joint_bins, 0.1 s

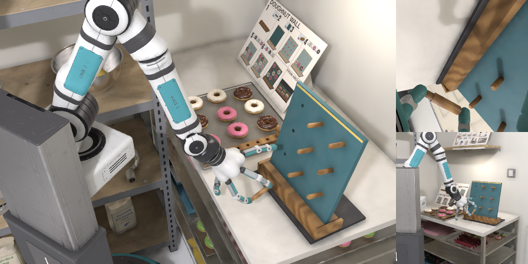R joints 66 21 141 -26 -25 25, 301 -423 117, 43 -51 -75, 30 -70 65, 158, tips 0 -119 127, 111 -36 130, 69 94 129, -35 55 149, -57 -17 148. Torso joints 734. Base. Camera -563 -835 1146, 62 43 -66, 54 -84 -3

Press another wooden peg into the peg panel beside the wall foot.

126 127 126 133 137 113 255 128 128 128 128 128 128 128 128 128 128 128 128 128 128 128 128 128 128 128
